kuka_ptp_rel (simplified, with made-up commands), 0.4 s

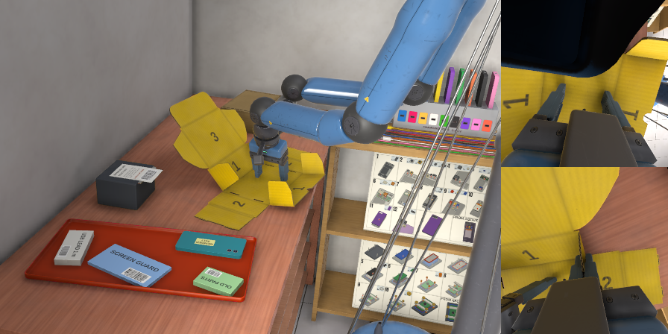R joints -16 10 80 -7 -69 18, 566 -97 48, 38 0 -92, 0 -100 0, 7. L joints -20 15 69 18 -78 -73, 494 -7 18, 0 -31 -95, -100 0 0, 70. Torso joints 775. Base. Camera -100 1321 725, 40 -81 -43, -89 -46 4

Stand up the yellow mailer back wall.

R: PTP_REL {A1 -0.78, A2 -2.58, A3 1.23, A4 0.32, A5 -0.30, A6 0.99}
R: GRIP(0.2)
L: PTP_REL {A1 0.01, A2 0.07, A3 -0.11, A4 0.01, A5 0.02, A6 -0.02}
L: GRIP(70.3)
